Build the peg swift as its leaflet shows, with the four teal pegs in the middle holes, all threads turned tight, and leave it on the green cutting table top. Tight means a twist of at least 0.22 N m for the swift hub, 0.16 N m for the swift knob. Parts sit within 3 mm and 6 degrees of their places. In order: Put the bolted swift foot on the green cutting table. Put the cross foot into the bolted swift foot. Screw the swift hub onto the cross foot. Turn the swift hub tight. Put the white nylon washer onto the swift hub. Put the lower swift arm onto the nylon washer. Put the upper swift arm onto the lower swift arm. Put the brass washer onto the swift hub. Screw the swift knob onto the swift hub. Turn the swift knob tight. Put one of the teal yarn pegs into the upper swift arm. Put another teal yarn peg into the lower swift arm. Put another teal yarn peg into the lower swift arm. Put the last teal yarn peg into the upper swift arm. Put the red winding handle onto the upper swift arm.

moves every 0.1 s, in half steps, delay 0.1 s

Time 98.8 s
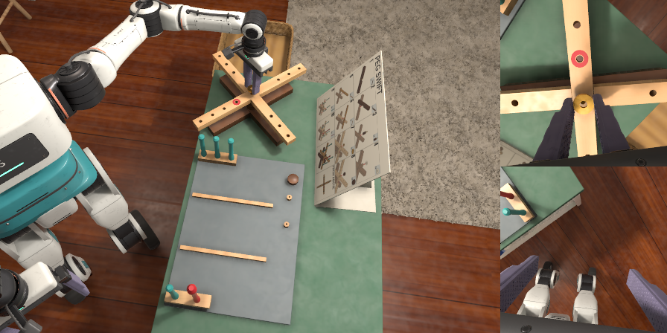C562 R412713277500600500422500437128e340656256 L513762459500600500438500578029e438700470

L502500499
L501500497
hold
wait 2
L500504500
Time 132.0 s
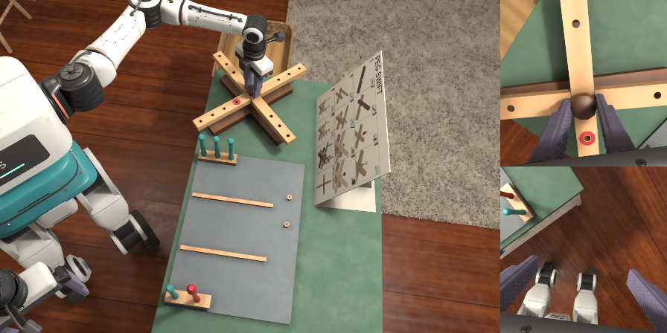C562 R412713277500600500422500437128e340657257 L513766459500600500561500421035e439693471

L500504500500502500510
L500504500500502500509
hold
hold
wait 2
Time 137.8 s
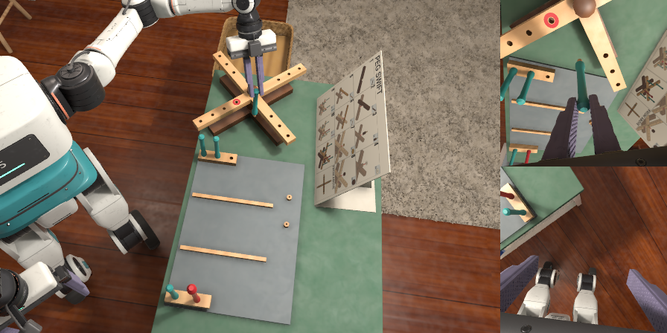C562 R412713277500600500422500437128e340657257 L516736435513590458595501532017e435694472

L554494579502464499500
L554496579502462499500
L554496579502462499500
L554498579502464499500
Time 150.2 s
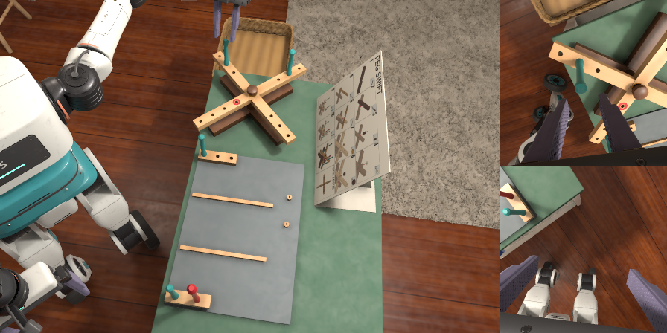C562 R412713277500600500422500437128e340657257 L490734487490596473593500464043e429676473

L480516403498508501500e453504510
L478526400498508501500e460506507
L478526400498506501500
L478524400498506501500
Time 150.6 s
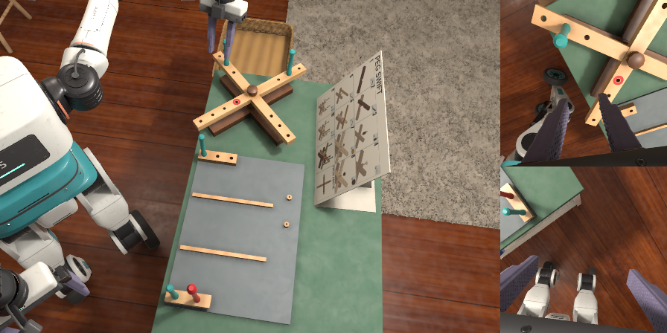C562 R412713277500600500422500437128e340657257 L486735467488596474591500459043e419674475

L478524400498506501500
L479526401498506501500e493520504
L482526403497508499500e501522504
L482524405497508499500e509512501
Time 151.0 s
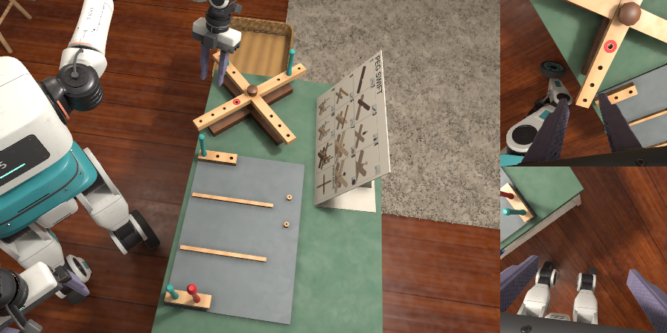C562 R412713277500600500422500437128e340657257 L481740445486596475589501455043e416676475

L481524407498506501500e519510500
L482524411498506501500e525506498
L484526417498506501500e528502497
L483526419498506501500e536506494
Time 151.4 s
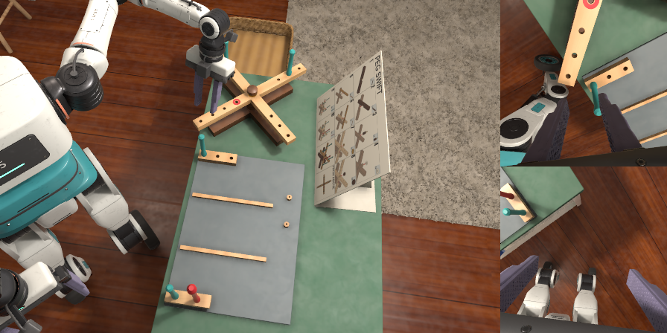C562 R412713277500600500422500437128e340657257 L477746425486596475587500450043e420677475

L486526433
L491528455498502501500
L494524477498502501500
L497512491
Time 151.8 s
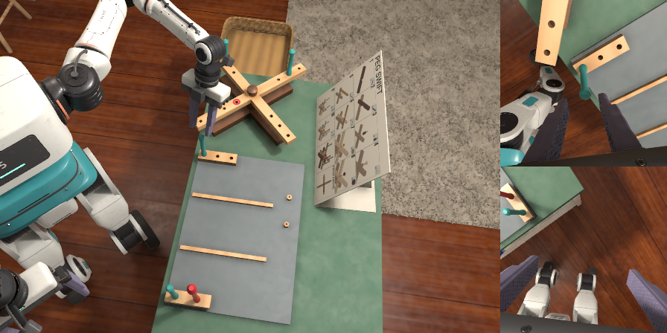C562 R412713277500600500422500437128e340657257 L474752410484596475585500447043e427678474

hold
hold
hold
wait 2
L501500502
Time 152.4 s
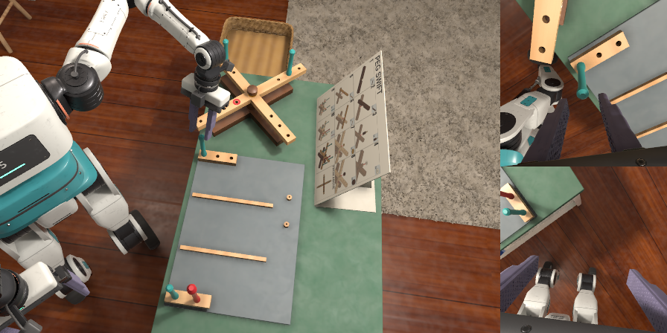C562 R412713277500600500422500437128e340657257 L474754409484595475585500447043e428678474

hold
hold
hold
L500514500
L499528498
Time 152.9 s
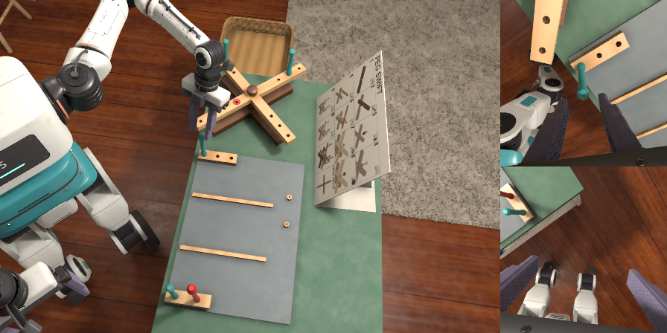C562 R412713277500600500422500437128e340657257 L474754409484595475585500447043e427678474

L499534498
L500532500
L500518500
L500506500
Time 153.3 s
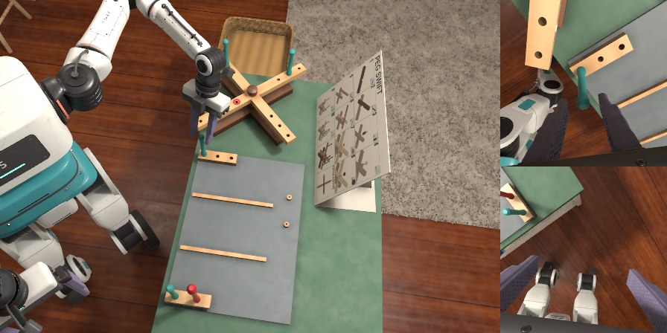C562 R412713277500600500422500437128e340657257 L474760409484595475585500447043e429679474

hold
hold
L500498500500500500460
L500498500500500500460
L500500500500500500460
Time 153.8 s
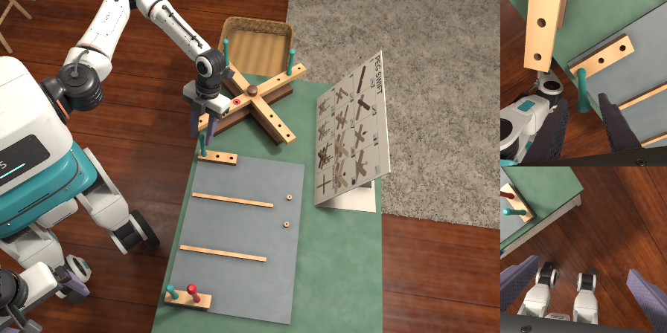C562 R412713277500600500422500437128e340657257 L474761409484595475585500447043e429679474

hold
L500500500500500500460
hold
L500496500
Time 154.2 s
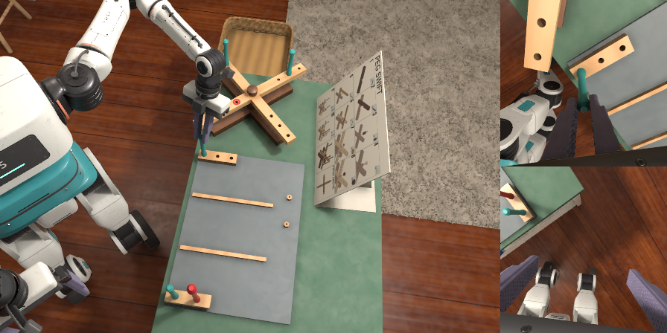C562 R412713277500600500422500437128e340657257 L474761409484595475585500447018e429679474

L500480500
L503458501
L519438506500496500500
L542430511500492500500e510504499
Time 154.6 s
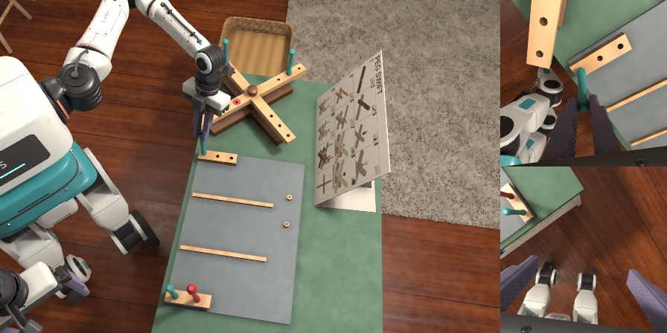C562 R412713277500600500422500437128e340657257 L474756409484596475585500447017e428678474

L567440517500488500500
L588456523500484500500
L598468528500482500500
L601474529500482500500
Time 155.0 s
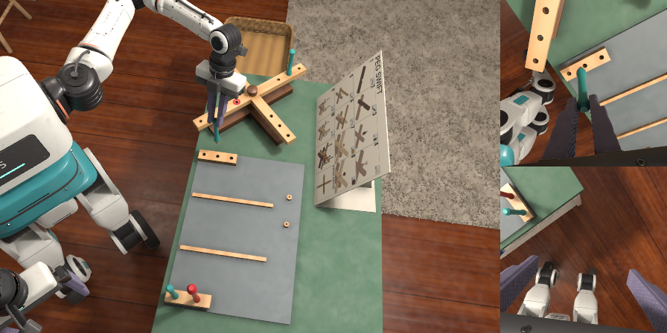C562 R412713277500600500422500437128e340657257 L488743413487595473589500455017e434678472

L603478528500480500500
L603482528502480499500
L598484528501482497500
L596486527501482497500
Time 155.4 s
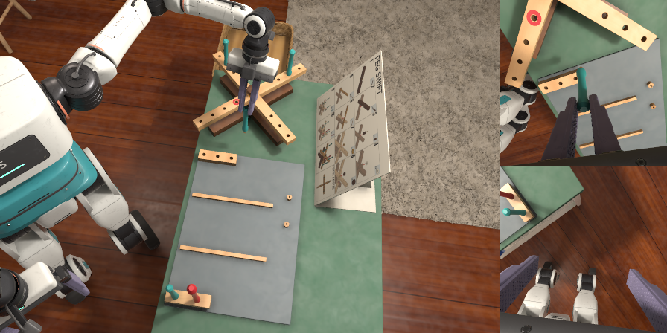C562 R412713277500600500422500437128e340657257 L510738420489595471595501468017e447679466

L591490526501482497500
L584496524501484497500
L563510517502488499500
L537522511502492499500
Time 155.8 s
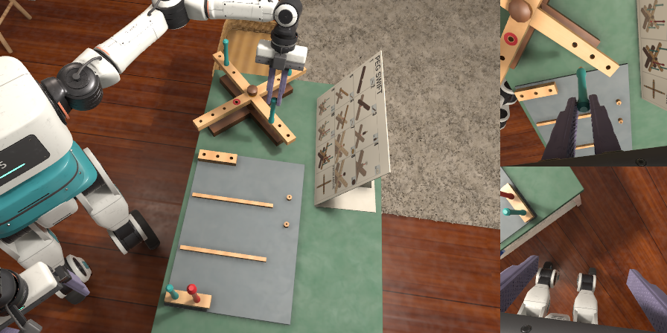C562 R412713277500600500422500437128e340657257 L529735425493595470598501481017e460682458

L517516507
hold
L502500499501500497500
hold
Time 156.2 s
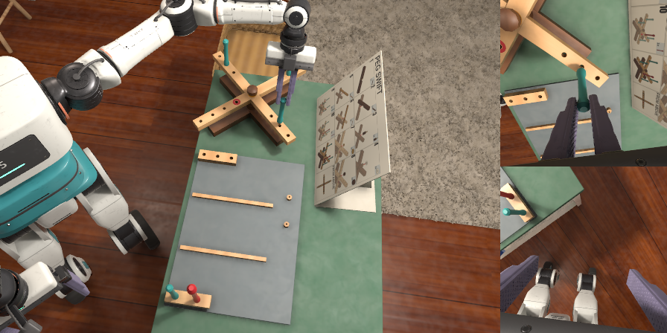C562 R412713277500600500422500437128e340657257 L534738427495595470599501484017e464683455

hold
L500506500
L502510499
L502510499
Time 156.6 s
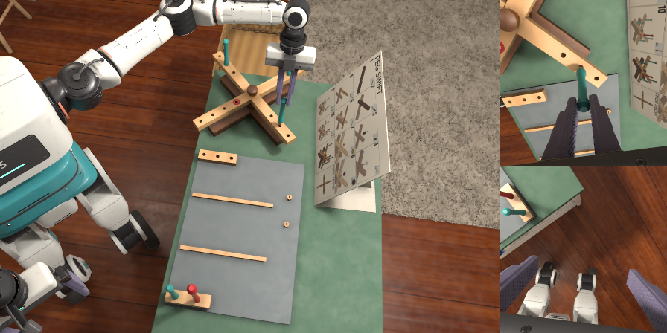C562 R412713277500600500422500437128e340657257 L535739427495595470599500484017e464683455

L500512500
L500514500
L501514502
L503516501
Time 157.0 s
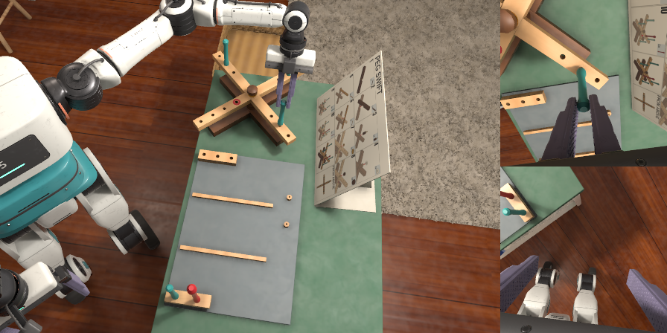C562 R412713277500600500422500437128e340657257 L535741427495595470599500484017e464683455

L502516499
L500510500
hold
hold
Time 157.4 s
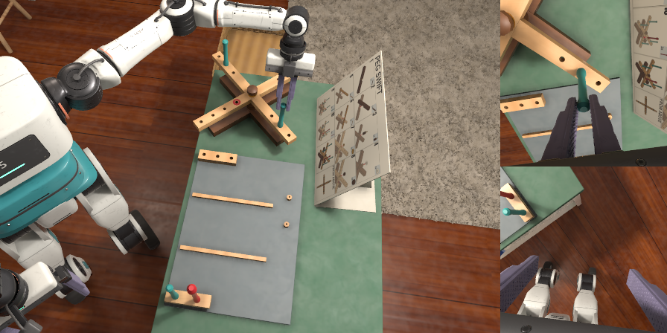C562 R412713277500600500422500437128e340657257 L535744427495595470599500484017e464683455

hold
L500500500500500500526
hold
hold
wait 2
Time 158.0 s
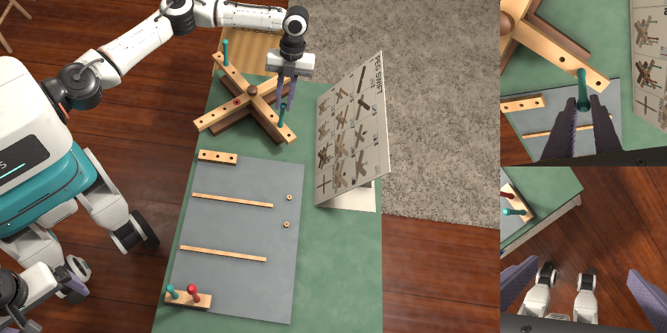C562 R412713277500600500422500437128e340657257 L535744427495595470599500484030e464683455

hold
L500488500
L500468500
L494446489500502500500
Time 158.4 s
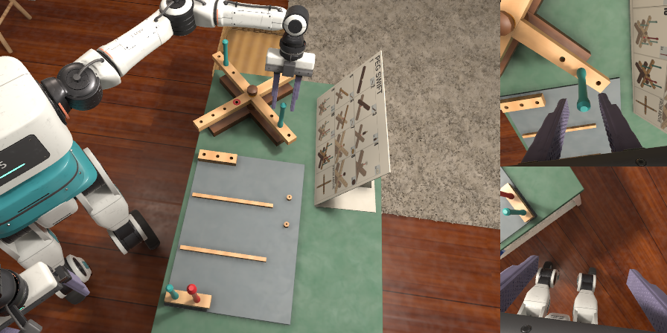C562 R412713277500600500422500437128e340657257 L535743427495595470599500484043e464683455

L484426472500506500500
L470434449501512502500
L456462426501516502500
L446486411500520500500
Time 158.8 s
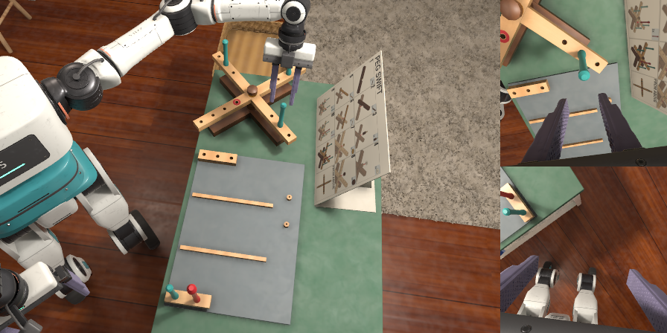C562 R412713277500600500422500437128e340657257 L532729421494595471598500479043e464683454

L443500407500522500500
L443506407499522503500
L445510407499520503500
L444510405498520501500
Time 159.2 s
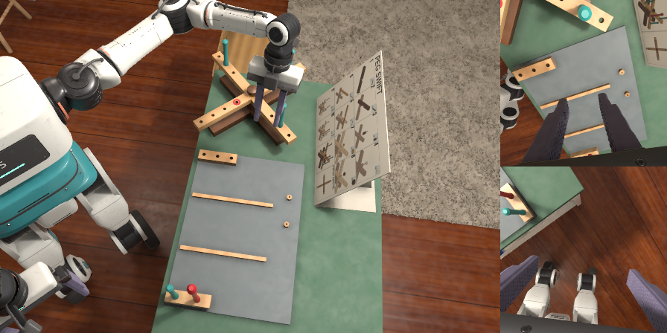C562 R412713277500600500422500437128e340657257 L520728401490596473593500464043e463682455

L444508405498522501500
L443506407498522501500
L443508407499520503500
L445508407499520503500
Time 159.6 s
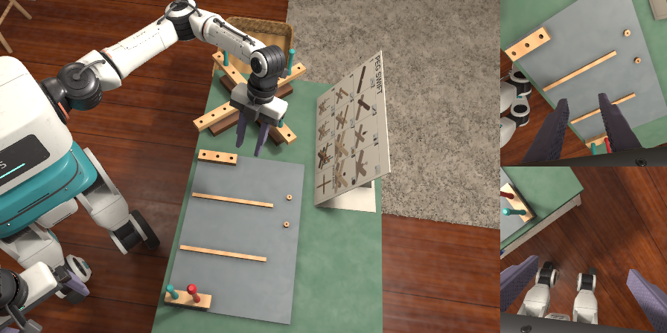C562 R412713277500600500422500437128e340657257 L507730380486596475586500450043e468685450

L445508407498520501500
L446508409498520501500
L446508411498520501500e538518437
L448508410500520500500e536512433
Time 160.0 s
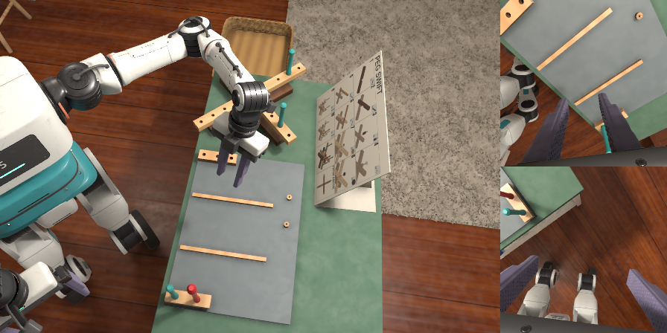C562 R412713277500600500422500437128e340657257 L495732359481596477578500437043e476689439

L447510412500520500500e532514426
L449510414498520501500
L450512416498520501500
L451514417500518500500
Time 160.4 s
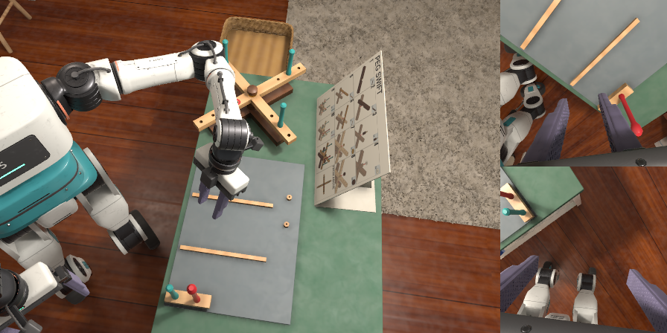C562 R412713277500600500422500437128e340657257 L484734339478596481567500425043e484693422

L451516419500518500500
L454516421498518501500
L455518423497516499500
L456522426497516499500
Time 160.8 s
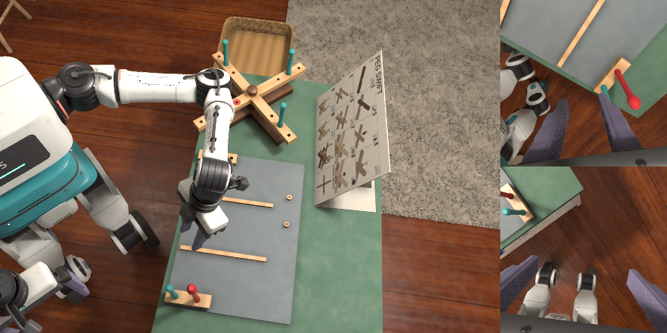C562 R412713277500600500422500437128e340657257 L473737321475596484555501417043e487697403

L457526430498516501500
L461534435500514500500
L465542440500512500500e488508439
L473546452498510501500e488514460
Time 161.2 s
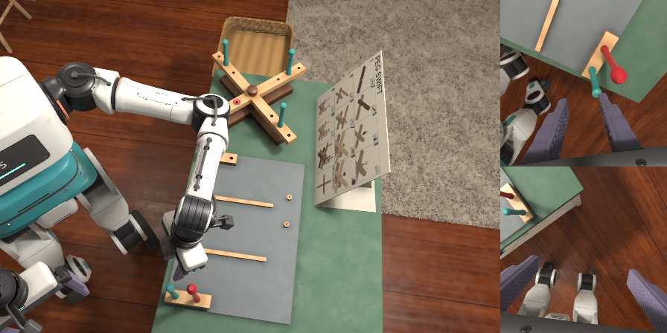C562 R412713277500600500422500437128e340657257 L464744305473596488545501411043e485700386

L487546473497506499500
L494538489
hold
hold
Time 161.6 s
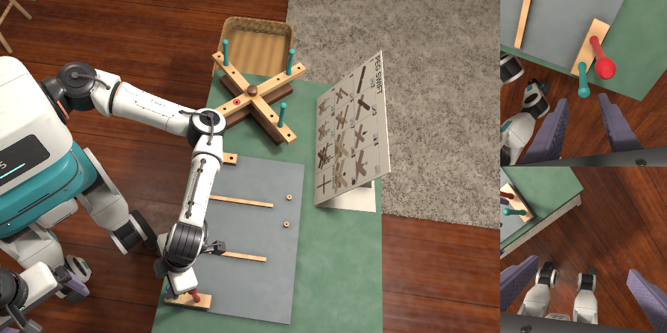C562 R412713277500600500422500437128e340657257 L460753298473596489540500408043e483703379

hold
L500500500
L499508498
L499522498
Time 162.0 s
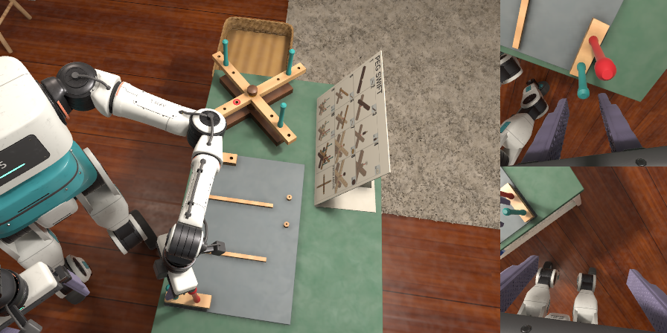C562 R412713277500600500422500437128e340657257 L460754298473596488540500408043e483704380

L499532498
L500534500
L500526500
L500512500
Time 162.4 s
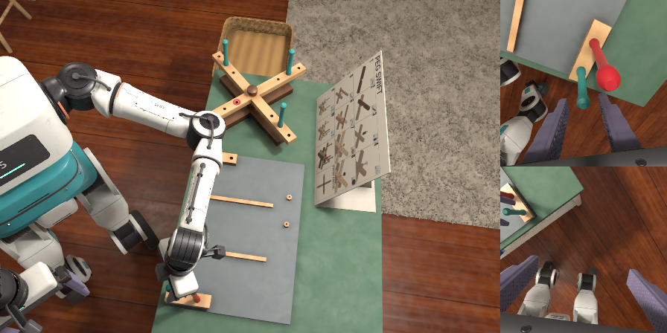C562 R412713277500600500422500437128e340657257 L460760298473596488540500408043e483706380

hold
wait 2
L500500500500500500460
L500500500500500500460
L500500500500500500460
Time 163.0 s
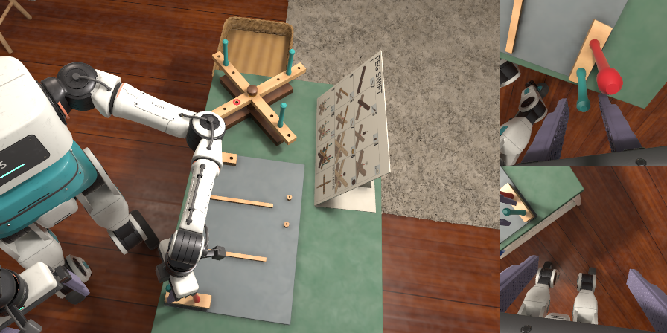C562 R412713277500600500422500437128e340657257 L459761298473596488540500408043e483707380

L500500500500500500467
hold
hold
L500496500
L500478500
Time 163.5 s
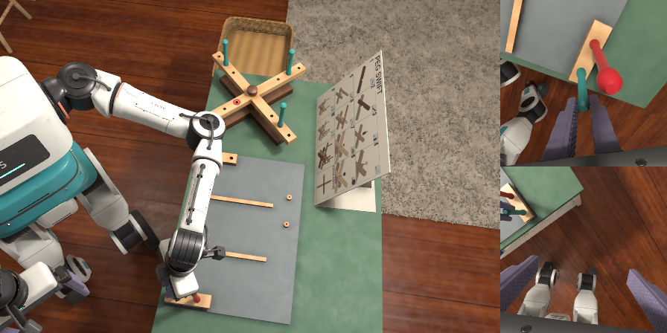C562 R412713277500600500422500437128e340657257 L460761298473596488540500408017e483707380

L501458504
L503438520
L507428540
L510438566
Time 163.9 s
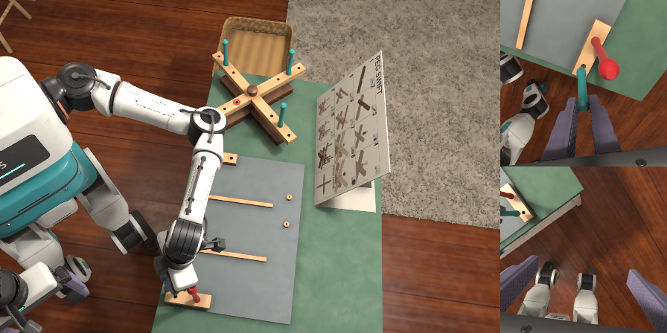C562 R412713276500600500422500437128e340657257 L460750301473596488540499408017e484704381

L513454588e516476579
L515468600e512476591
L516476602
L516480604
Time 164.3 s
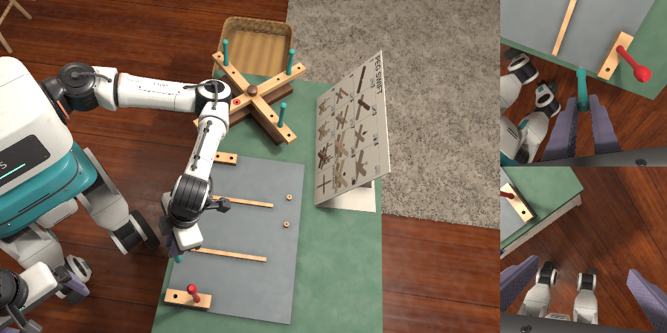C562 R412713277500600500422500437128e340657257 L463741320474596487540499409017e487698398

L515486605
L515488605
L517490606
L517492606
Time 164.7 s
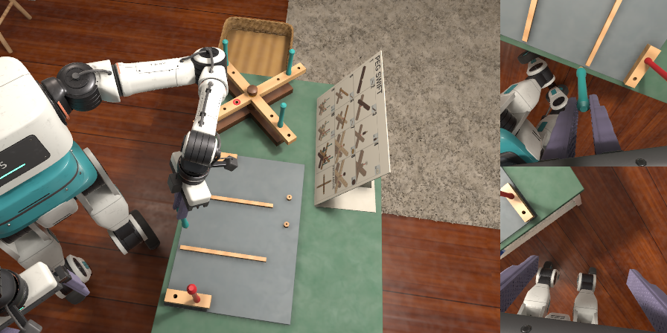C562 R412713277500600500422500437128e340657257 L466737343474596487540499409017e484695421

L516494604
L516496604
L516496604
L515496605
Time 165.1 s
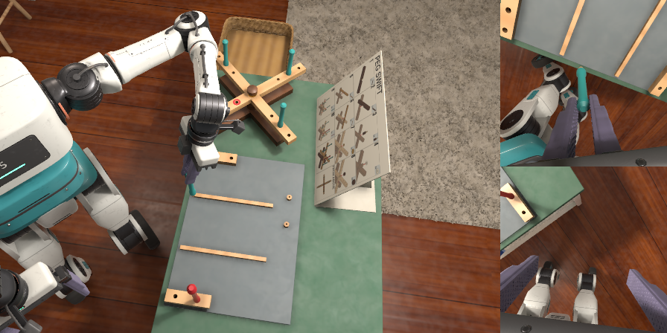C562 R412713277500600500422500437128e340657257 L470736367473596487540499408017e473688444

L516496602
L517496600
L516498598e430478549
L516498596e434486542
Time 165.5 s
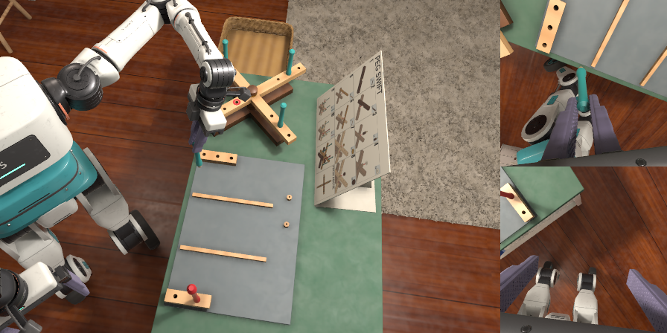C562 R412713277500600500422500437128e340657257 L473735390473595488540499408017e456679461

L516498596e438488534
L515498594e442490528
L514498590e450492521
L513500588e455494517
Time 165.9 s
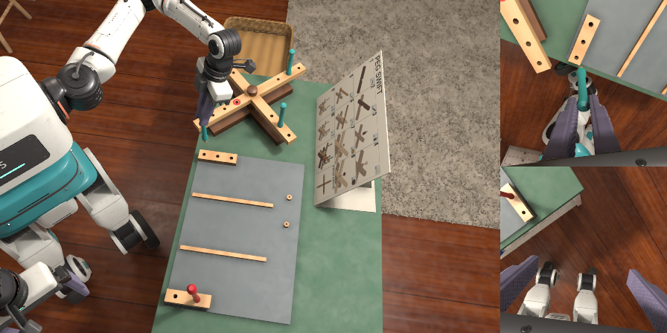C562 R412713277500600500422500437128e340657257 L476734411473595487540499408017e441676469

L513502587e458484512
L514502584e462472507
L512504578e473478503
L509514556
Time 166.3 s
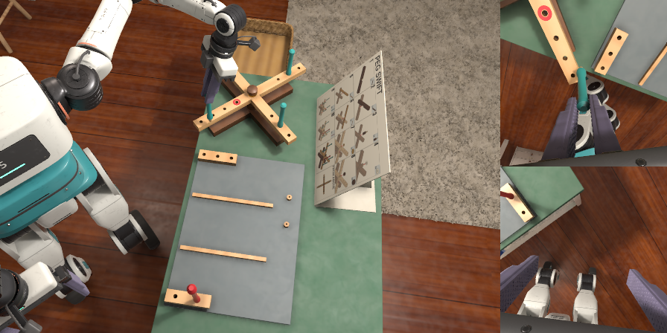C562 R412713277500600500422500437128e340657257 L479735430473595487540499408017e431673472

L506522536
L504516518
hold
hold
